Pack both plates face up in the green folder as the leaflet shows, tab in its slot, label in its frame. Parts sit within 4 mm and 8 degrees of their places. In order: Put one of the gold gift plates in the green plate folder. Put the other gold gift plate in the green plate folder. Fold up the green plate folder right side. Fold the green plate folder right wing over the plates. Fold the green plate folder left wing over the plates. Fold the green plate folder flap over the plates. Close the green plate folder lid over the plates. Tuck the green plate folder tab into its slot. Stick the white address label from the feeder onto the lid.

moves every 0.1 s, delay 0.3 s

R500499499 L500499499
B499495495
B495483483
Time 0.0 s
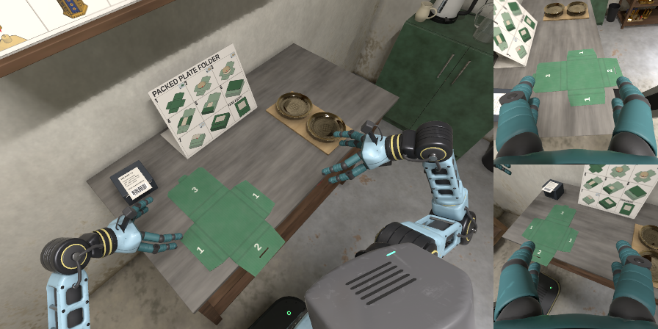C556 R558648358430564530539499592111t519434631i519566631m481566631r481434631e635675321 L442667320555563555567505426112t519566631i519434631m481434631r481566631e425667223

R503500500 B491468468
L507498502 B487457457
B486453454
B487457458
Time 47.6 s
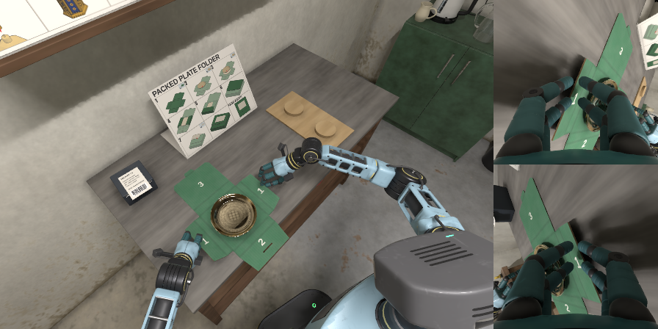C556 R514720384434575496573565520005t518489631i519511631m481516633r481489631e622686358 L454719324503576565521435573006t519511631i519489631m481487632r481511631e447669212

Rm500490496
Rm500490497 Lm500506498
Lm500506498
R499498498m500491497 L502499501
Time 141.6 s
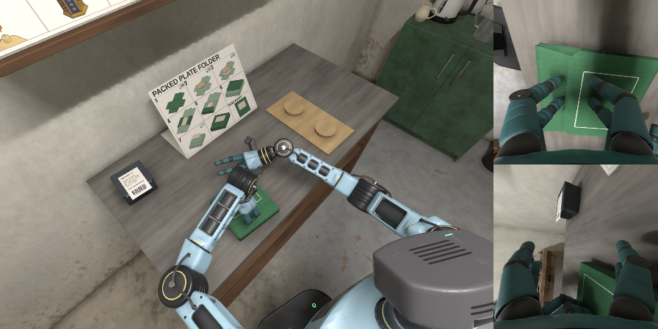C556 R479706384408535480526590535111t518433631i519566631m481571629r481434631e593693351 L494718349497600502430496571034t519524631i519473631m481473631r481527632e461675281

hold
R501498499
hold
hold
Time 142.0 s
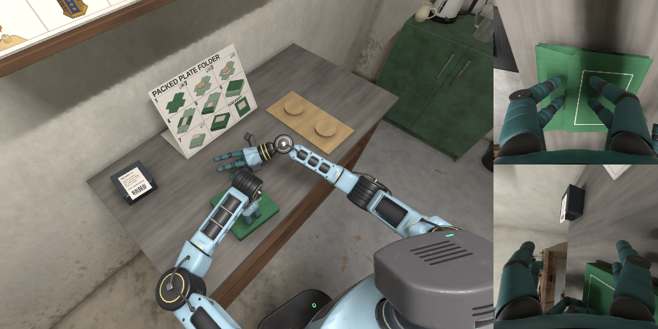C556 R479701384408535480526590535111t518433631i519566631m481567631r481434631e592691352 L495717349493600507430490571037t519526631i519473631m481473631r481526631e460674280

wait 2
R501499498 L500500499
L500501499
hold
L500500499
hold
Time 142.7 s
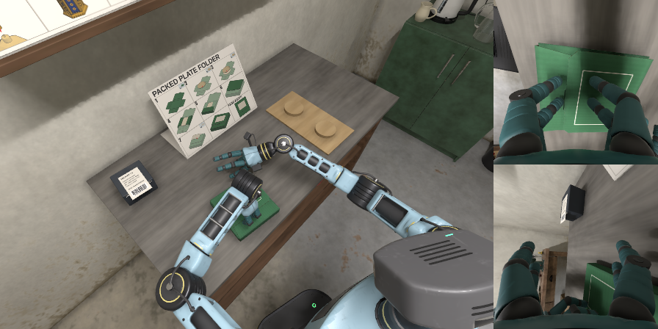C556 R479701384408535480526590535111t518433631i519566631m481566631r481434631e593691352 L494717349493600507430490571037t519527631i519473631m481473631r481526631e460674280

hold
R509494508499508500500t500512500i500488500m500488500r500512500 L501483499t500488500i500512500m500512500r500488500
R517488518498516500500 L502468500501502501500t500487500
R524483526497522501500t500510499i500490499m500489499r500511499 L506460501503508501500t500487500i500512500m500513500r500488500
R527480528497524501500t500510499i500490499m500490499r500510499e532503506 L510462502506514501500t500496499i500505499m500506499r500495499
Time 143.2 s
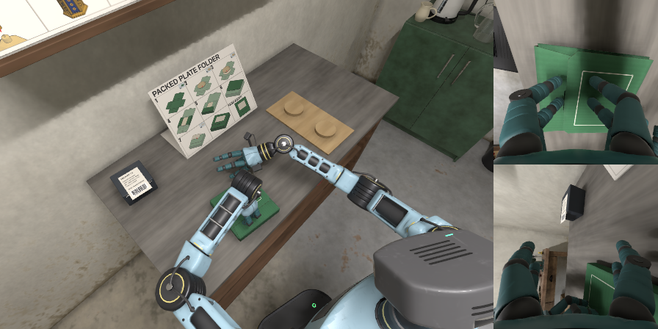C556 R479701384408535480526590535111t518434631i519565631m481566631r481435631e593691352 L494717349493600507430490571037t519526631i519474631m481474631r481526631e460674280

R527479528497525502500t500511500i500489500m500489500r500511500e529502505 L513466504508520501500t500490496i500515494m500516494r500485494
R526479529497526501500t500512500i500488500m500488500r500512500 L514470504509523501500t500497499i500504499m500504499r500496499
R525480529497526501500t500512500i500488500m500488500r500512500 L514471505509524501500t500492497i500510496m500510496r500490496
R525479530497526501500t500512500i500489500m500488500r500512500 L515471505509524501500t500503502i500497503m500496503r500504503
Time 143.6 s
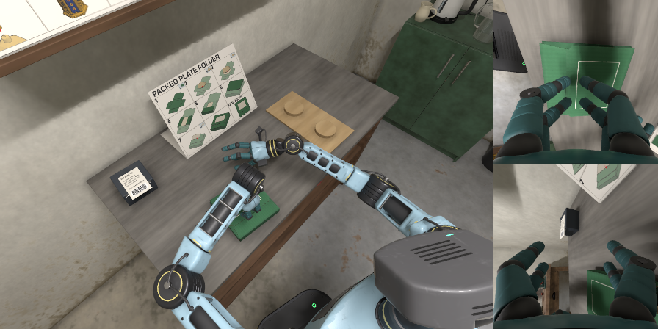C556 R485697391406534497532591528088t518448631i519553631m481553631r481448631e601692354 L496707349493599510435488575011t519513631i519486631m481486631r481514631e459670281

R525479530497526502500t500512500i500489500m500488500r500512500 L515471505510524501500t500499500i500502500m500503500r500498500
R525479530497526502500t500512500i500488500m500488500r500512500 L515471504510524501500t500504502i500495502m500496502r500505502
R526479530497526502500t500507500i500488500m500488500r500512500 L515472504510524501500i500497501r500503501
R525480530496526501500t500505500i500495500m500495500r500505500 L514472504510524501500
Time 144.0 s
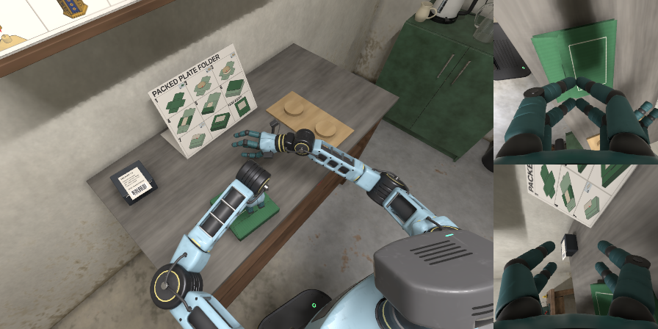C556 R493690401409534522538591515059t518463631i519539631m481539631r481462631e609692355 L500698351496598521456479587000t519507629i519493629m481493629r481507629e459667281

R525480530496526501500t500504500i500494500m500495500r500505500 L514472505510524501500r500501501
R525480530496527501500t500504499i500495499m500496499r500504499 L514472505510524501500i500499501
R525479530497527501500t500507498i500489497m500489497r500511497 L514472505510524501500
R525480530497527501500t501500500i500499500m500498500r500501500 L515472505510524501500
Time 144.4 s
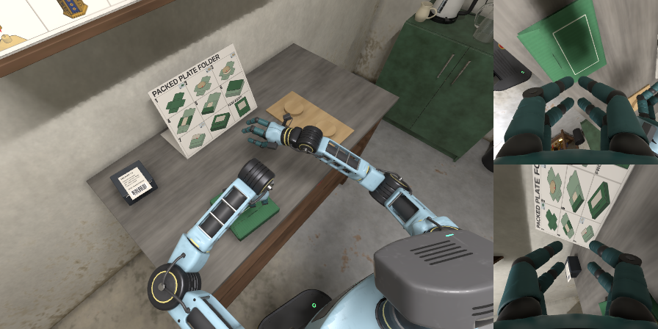C556 R502683413419534548538592499036t518475631i519527631m481526631r481474631e612692355 L505688353503594533483468593005t519511631i519490630m481490631r481511630e458664281

R524480531497527500500t500498501 L515471505510524501500
R523480530496526500500t500497501i500503501e491476512 L515472505510524501500
R524480531496526500500e498461519 L514472505510524501500
R525480531497527500500e502452521 L514472505510524501500
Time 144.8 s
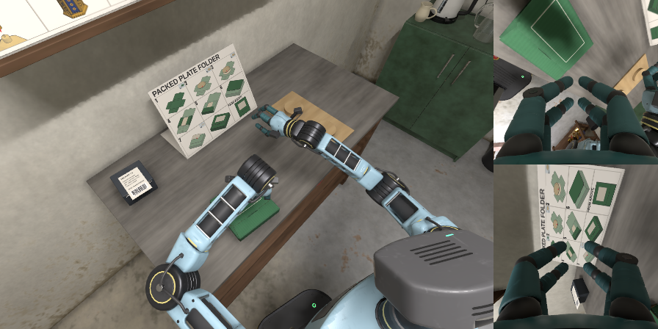C556 R511677423435535567535593485025t519479630i519521630m481520630r481480630e609692355 L510679355512591541508458591007t519511631i519489631m481489631r481511631e458661281

R526480532497527501500m500501500e498451518 L514471505510524501500
R526479532497527501500e492454513 L514473505509523501500
R525479531496526501500e485458509 L510480503507517500500
R525478531496526501500e479462505 L505489502504510500500
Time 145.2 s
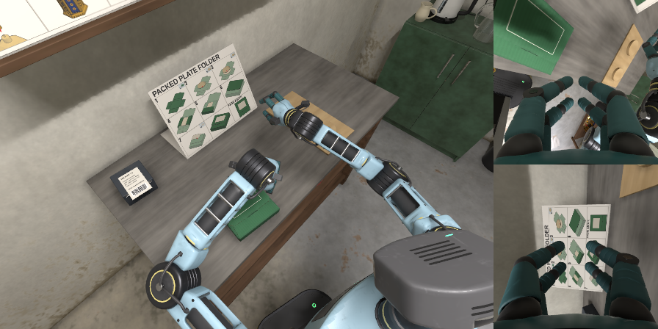C556 R518671433456538581528592473029t518477631i519523631m481522631r481477631e607683360 L515670357522586545531450581007t519511631i519489631m481489631r481511631e459660282

R525478531496526501500e474463502 L502495500
R523479529497525500500e472465498
R517485520498518500500
R510491510499511500500
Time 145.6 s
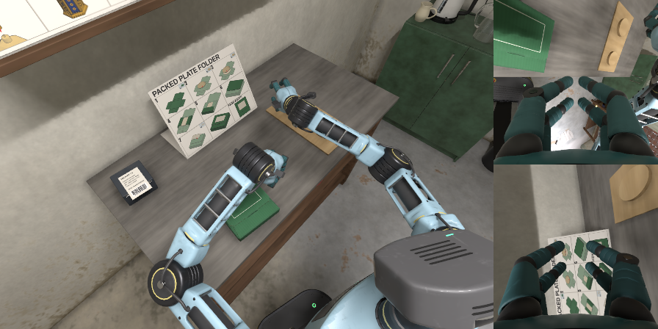C556 R527665444480541589518591462029t518477631i519523631m481523631r481477631e605669364 L518664359530583547545445570007t519511631i519489631m481489631r481511631e460658283

hold
hold
hold
R500499499
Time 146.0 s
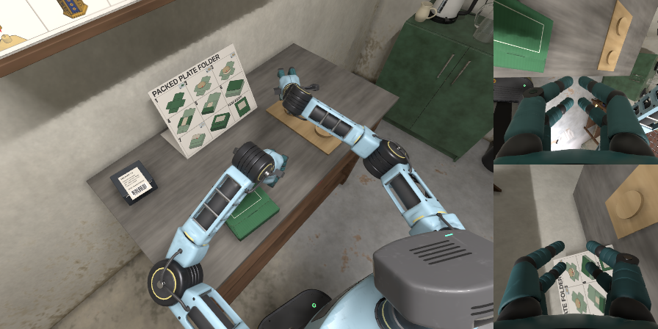C556 R533661450497543590510590458029t518477631i519523631m481523631r481477631e598661363 L518664359530583547545444570007t519511631i519489631m481489631r481511631e460658283

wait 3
B498507508
B493518521
B488531537
B483541550
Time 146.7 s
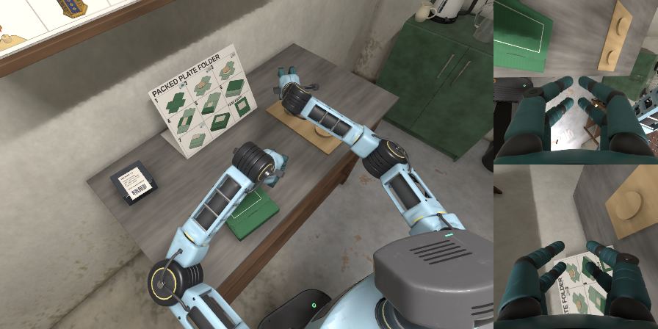C556 R533661451498543590509590457029t518477631i519523631m481523631r481477631e597660363 L518664359530583547545444570007t519511631i519489631m481489631r481511631e460658283

B479551562
B476557569
B474560573
B474560574
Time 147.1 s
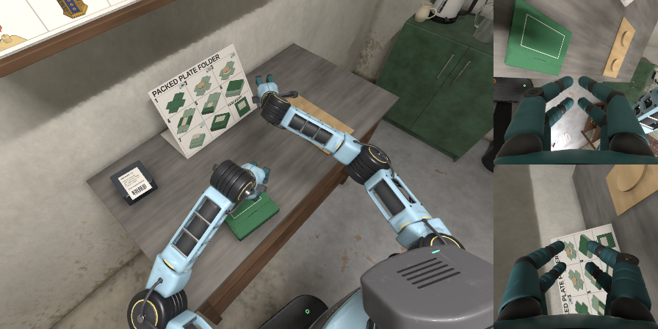C556 R507661437489543590513590458029t518477631i519523631m481523631r481477631e579660356 L501664345525583549539445574007t519511631i519489631m481489631r481511631e450658263

B475558571
B478553564
B481544554
B486534541
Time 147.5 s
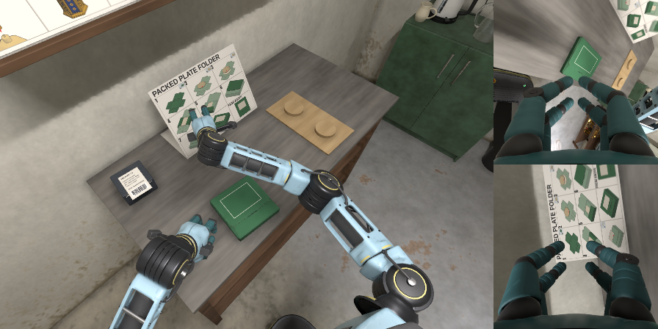C556 R456661398471543586521590462029t518477631i519523631m481523631r481477631e543660334 L468664306515583554523444580007t519511631i519489631m481489631r481511631e435658217

B492521526
hold
hold
hold
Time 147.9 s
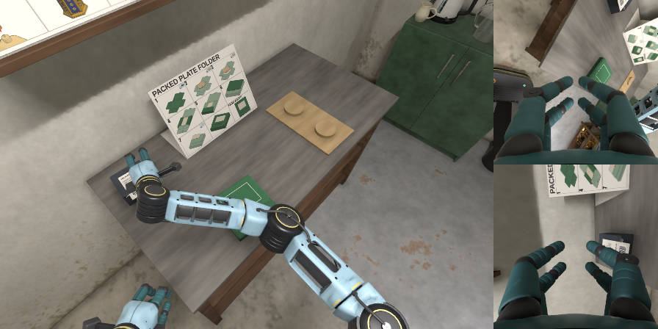C556 R421660360458543580527590466029t518477631i519523631m481523631r481477631e518660312 L449664271507583556510444582007t519511631i519489631m481489631r481511631e431658179

hold
hold
hold
hold
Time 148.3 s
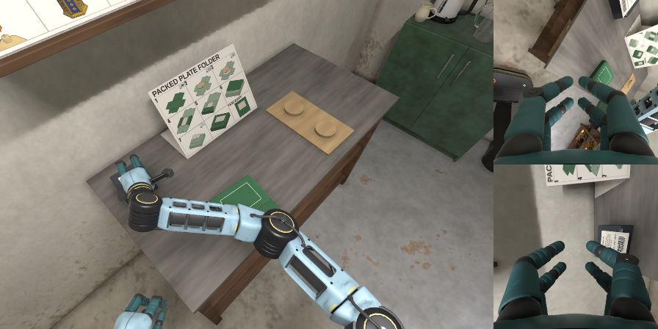C556 R419661358457543579528590466029t518477631i519523631m481523631r481477631e516660309 L448664270505583555508445583007t519511631i519489631m481489631r481511631e431658175

hold
hold
hold
hold
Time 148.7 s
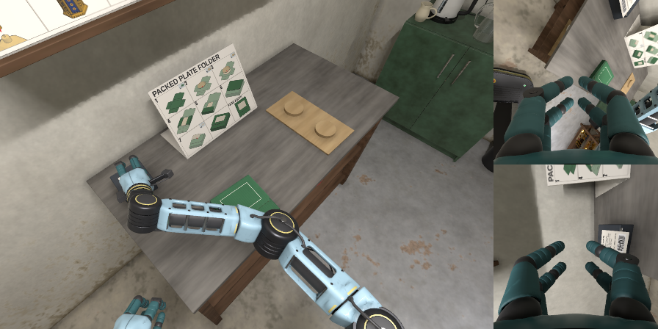C556 R418661357457543579528590467029t518477631i519523631m481523631r481477631e516660309 L447664269505583555508444583007t519511631i519489631m481489631r481511631e431658175

L501500499
R501503499e498504498 L501504499e500505501
R501510499e498511498 L501510499e500511501
R501519499e498519499 L501519499e500519500
R501527499e499526499 L500527499e500527500
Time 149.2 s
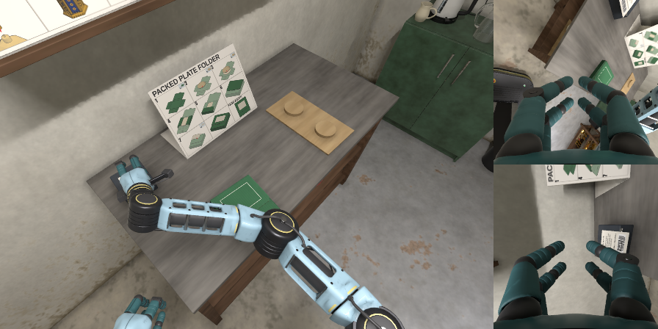C556 R419661357457543579528590466029t518477631i519523631m481523631r481477631e516660309 L448664269505583555508444583007t519511631i519489631m481489631r481511631e431658175

R501534499e500531499 L500534499e499533499
R501532499e499530499 L500532499e500531499
R501526499e499526499 L501527499e500527500
R501525499e498526499 L501526499e500526500
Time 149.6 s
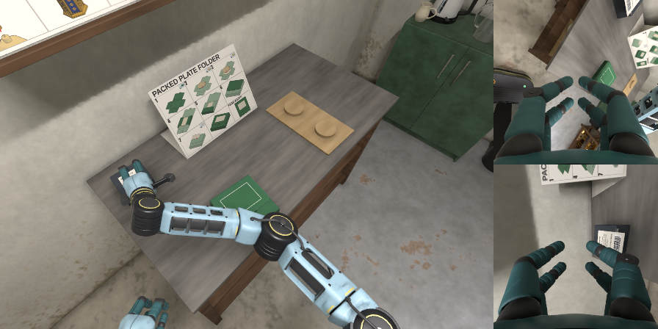C556 R419667357457543579528590466029t518477631i519523631m481523631r481477631e516665309 L448670269505583555508444583007t519511631i519489631m481489631r481511631e431663175

R502527499e498528499 L502528499e500529501
R501530499e498531499 L501531499e500531501
R501531499e498531499 L501531499e500533501
R501531499e498531499 L501531499e500532501
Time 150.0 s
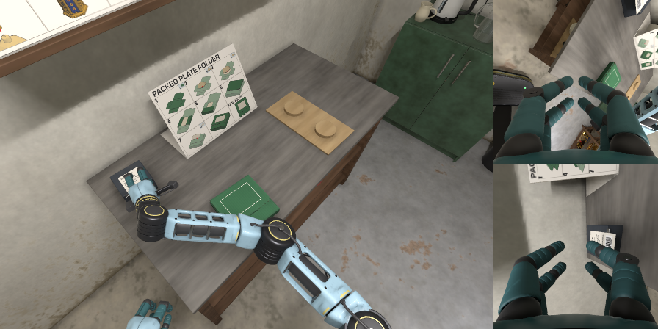C556 R419676357457543579528590466029t518477631i519523631m481523631r481477631e516674309 L447680269505583555508444583007t519511631i519489631m481489631r481511631e431672174

R501530499e498531498 L501530499e500532501
R501526499e498528498 L501526499e500528501
R501523499e498526498 L501523499e500526501
R501517499e498522498 L501518499e501522502
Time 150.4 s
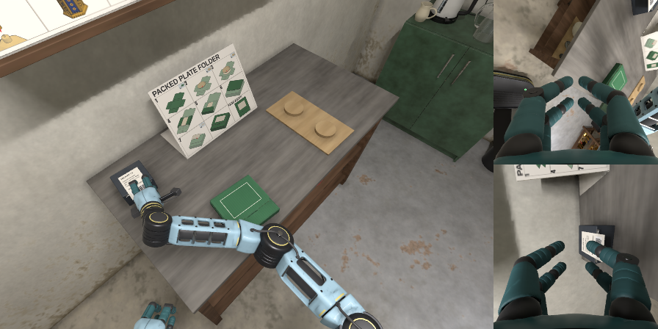C556 R419685357457543579528590466029t518477631i519523631m481523631r481477631e516683309 L448688269505583555508444583007t519511631i519489631m481489631r481511631e431682174

R501510499
R501504499
hold
hold
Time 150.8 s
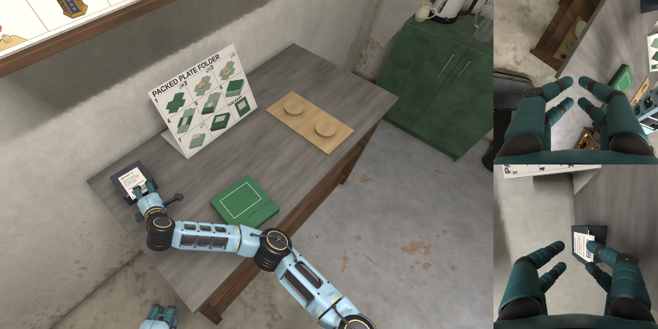C556 R419693357457543579528590466029t518477631i519523631m481523631r481477631e516692309 L448696269505583555508444583007t519511631i519489631m481489631r481511631e431690175

hold
R495513499506500505500
R490527499512500510500
R486540499516500513500
R485544502516500514500
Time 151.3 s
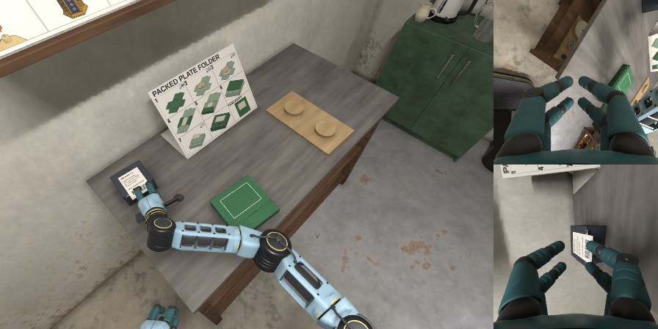C556 R419694357457543579528590466029t518477631i519523631m481523631r481477631e516694309 L448698269505583555508444583007t519511631i519489631m481489631r481511631e431692175

R485539507514499512500
R485529512511499510500
R485518515508499507500
R486510516505500505500
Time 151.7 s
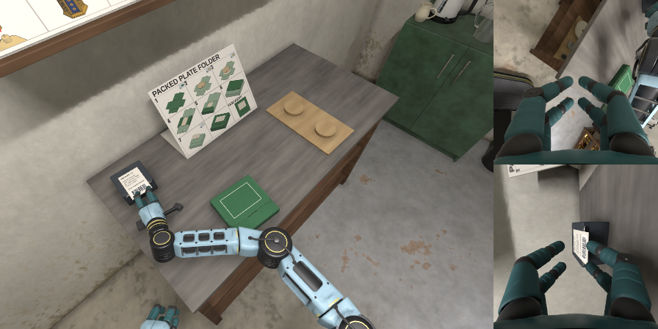C556 R414704357453526585517597480029t518477631i519523631m481523631r481477631e517691310 L448698269505583555508444583007t519511631i519489631m481489631r481511631e431692175

R488504514
R490501511
R494500507
hold
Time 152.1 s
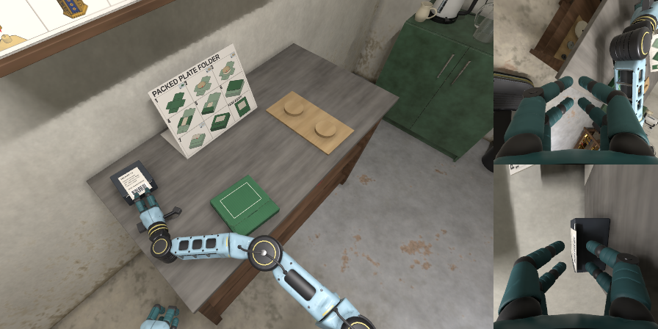C556 R409712362451512586508599491029t518477631i519523631m481523631r481477631e511689305 L448698269505583555508444583007t519511631i519489631m481489631r481511631e431692175

R500499501
hold
hold
hold
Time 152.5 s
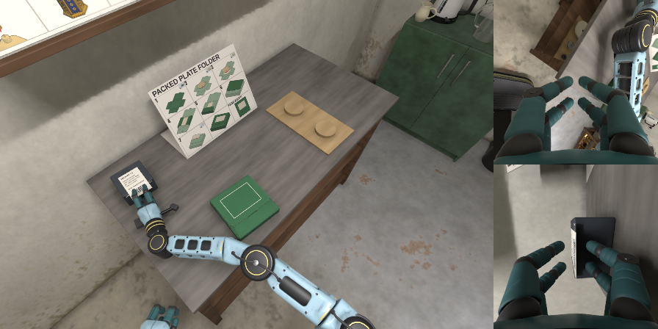C556 R406712365451510586507599492029t518477631i519523631m481523631r481477631e507691301 L448698269505583555508444583007t519511631i519489631m481489631r481511631e431692175

hold
hold
R502499498
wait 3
Rt500505500i500495500m500495500r500505500
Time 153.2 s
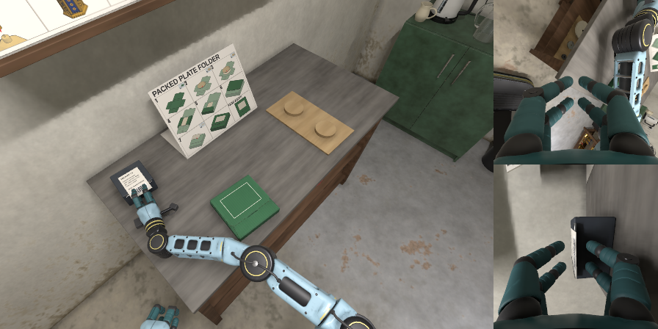C556 R406712365451511586507599492029t518477631i519523631m481523631r481477631e507692300 L448698269505583555508444583007t519511631i519489631m481489631r481511631e431692175

hold
Rt500505500i500495500m500495500r500505500
Rt500505500i500495500m500495500r500505500
Rt500505500i500495500m500495500r500505500
Rt500505500i500495500m500495500r500505500
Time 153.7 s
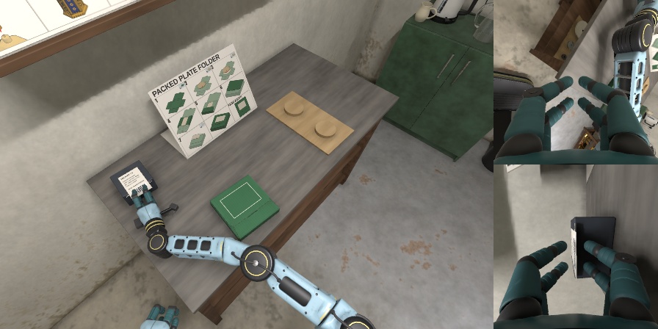C556 R406712365451511586507599492022t518481631i519519631m481519631r481481631e507691300 L448698269505583555508444583007t519511631i519489631m481489631r481511631e431692175

Rt500505500i500495500m500495500r500505500
Rt500505500i500495500m500495500r500505500
Rt500505500i500495500m500495500r500505500
Rt500505500i500495500m500495500r500505500
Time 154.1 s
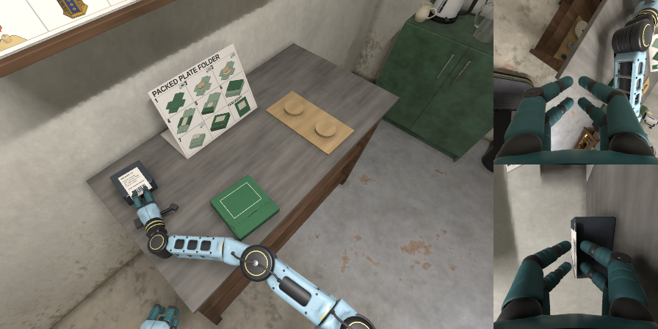C556 R406712365451511586507599492010t518487631i519514631m481514631r481486631e507692300 L448698269505583555508444583007t519511631i519489631m481489631r481511631e431692175

Rt500505500i500495500m500495500r500505500
Rt500502500i500497500m500497500r500503500
Rt500508496i500488494m500489494r500512494
Rt500515491i500477486m500478486r500523486
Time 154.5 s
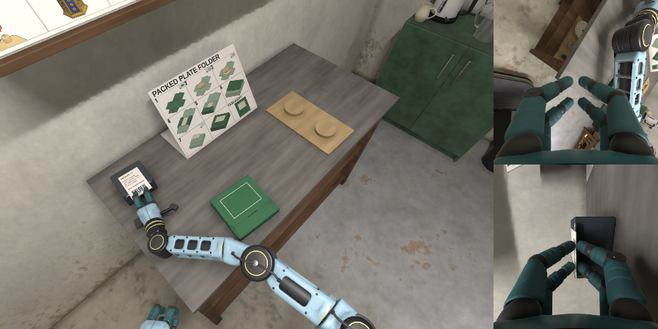C556 R406712365451511586507599492000t518493631i519508631m481508631r481492631e507692300 L448698269505583555508444583007t519511631i519489631m481489631r481511631e431692175

Rt500520487i500470478m500471479r500530479
Ri500471479m500472481r500528480
Rt500518489i500471480
hold
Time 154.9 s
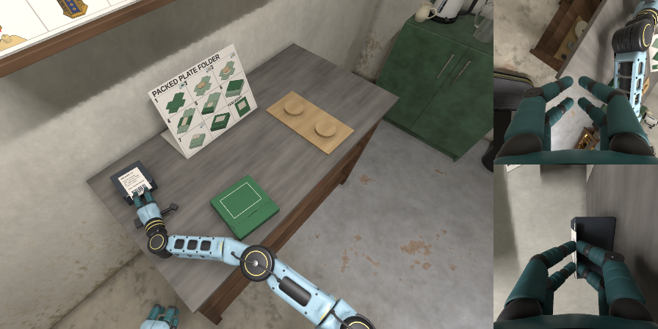C556 R406712365451511586507599492000t518495630i519506631m481506630r481494630e507692300 L448698269505583555508444583007t519511631i519489631m481489631r481511631e431692175

hold
R503493497e499491499 L481500500500502500500e499501501
R504486495499500499500e503484502 L461500502500504500500e498502498
R509477490498500498500e509475509 L445500502500506500500
R515471484497500497500e516469515 L439500502501507500500
R519469480497499497500 L438501502501507500500
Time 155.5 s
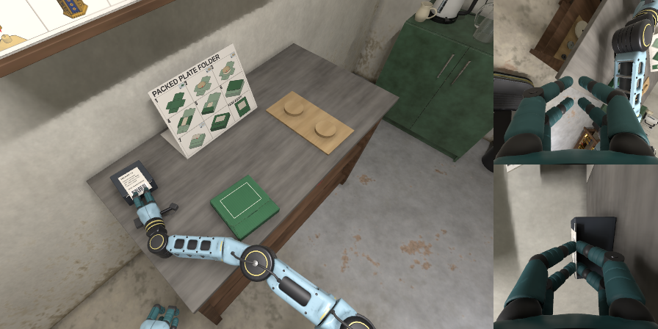C556 R406712365451510586507599492000t518495630i519506630m481505630r481495630e507691300 L447698269506583555509444583007t519511631i519489631m481489631r481511631e431692175

R521470477497497497500 L437501503501507501500
R520474476498493497500 L437501503501506501500
R519480477498489498500 L440501503501506501500
R517487478499484499500 L456501502
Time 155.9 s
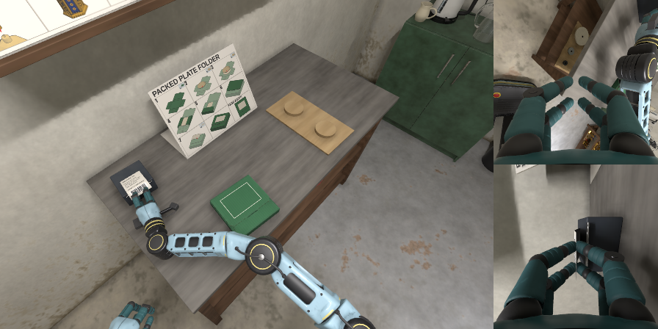C556 R409704361451513586509599490000t518495630i519506630m481505630r481495630e511682304 L429698270510583555514444582007t519511631i519489631m481489631r481511631e431692175

R515493479499480499500 L475500501500502501500
R513496480499477499500
R513498480500476499500
R512499480500475499500
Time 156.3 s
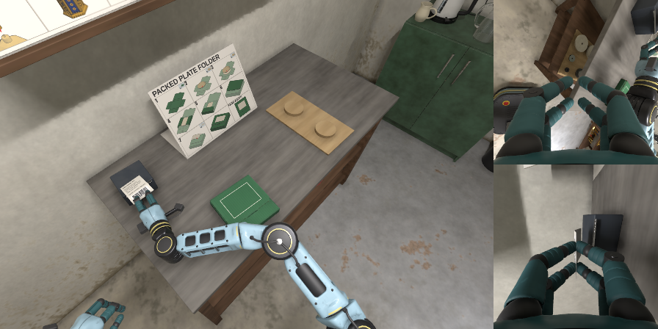C556 R415698354443516580512599489000t518496630i519506630m481505630r481495630e522674311 L410698272515583554520444580007t519511631i519489631m481489631r481511631e433687181

R512500480500475499500
R511500480500474499500
R511500480500474500500
R511500481500474500500
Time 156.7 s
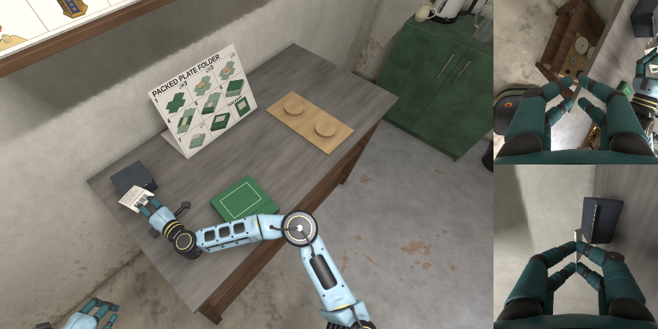C556 R418697347425517564516598492000t518496630i519506630m481505630r481495630e534673318 L408698272514583554520444580007t519511631i519489631m481489631r481511631e433686182

R511500481500474500500
R511500481500474499500e525509507
R511500480500473499500e521507505
R511500480500473500500
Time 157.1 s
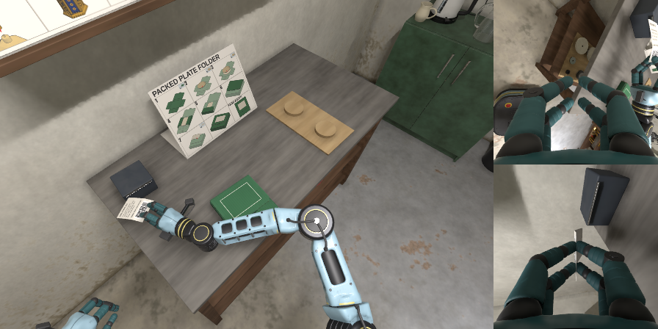C556 R421697341411518542518598496000t518496630i519506630m481505630r481495630e545675322 L408698272514583554520444580007t519511631i519489631m481489631r481511631e433686182

R511499480500474500500
R511499481500474500500
R510498481500474500500
R510498481500474500500e494481494
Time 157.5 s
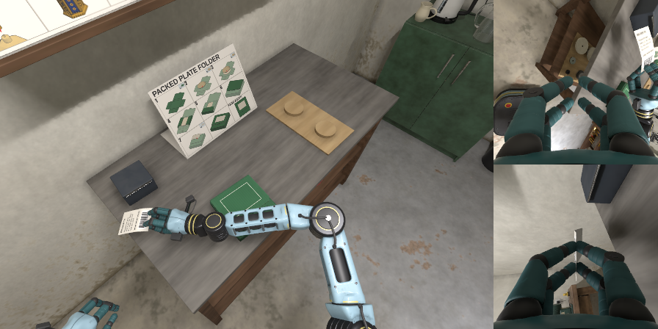C556 R423698334403519516520598501000t518496630i519506630m481505630r481495630e553677324 L408698272514583554520444580007t519511631i519489631m481489631r481511631e433686182

R510499481500474500500
R510500481500474500500
R510500481500474499500t500517490i500471479r500527482
R510500481500474499500
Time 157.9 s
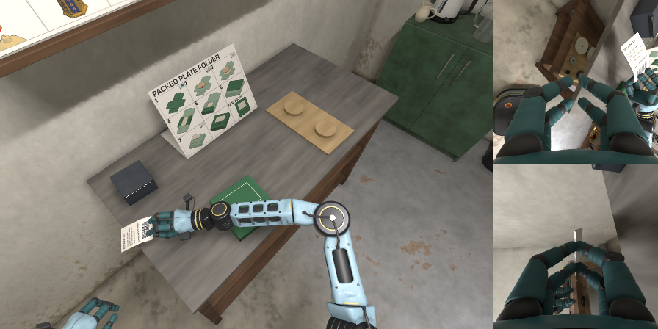C556 R426698329402519492519598506000t518496630i519506630m481505630r481495630e555672323 L408698272514583554520444580007t519511631i519489631m481489631r481511631e433686182

R509500480500474499500
R509500480500474499500
R509500480500475499500
R509501480500475499500
